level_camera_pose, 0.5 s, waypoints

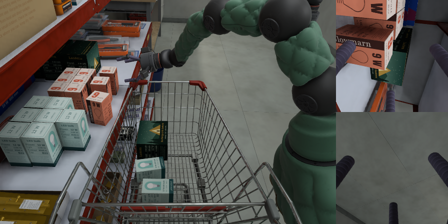R 513 383 937, 0 100 0, -100 0 6, 102. L -186 490 959, -97 24 6, -24 -84 -49, 102. Camera 1474, 1 60 80, 100 -2 0
R628596484500600500400500506102 L454622490403524506476416451102

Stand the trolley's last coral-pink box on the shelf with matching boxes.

L458619490403524505476416451102
